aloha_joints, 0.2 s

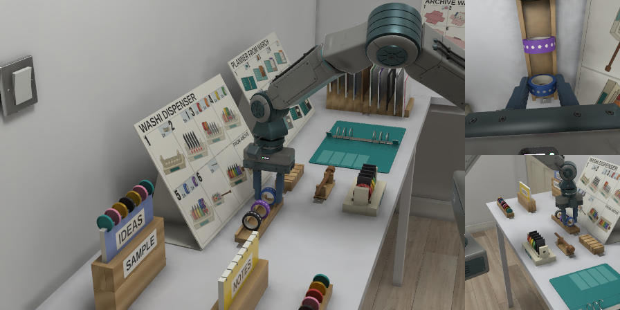R joints -30 53 -47 98 48 51 63, 596 -24 822, 0 -1 -100, 98 -19 0, 41. Torso joints 484. Camera 428 1382 1515, 16 -91 -38, -98 -17 -1
[-0.518, 0.921, -0.822, 1.711, 0.836, 0.895, 1.095, 0.37, 0.484]

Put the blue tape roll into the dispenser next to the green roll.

[-0.538, 0.876, -0.856, 1.707, 0.793, 0.940, 1.121, 0.01, 0.484]
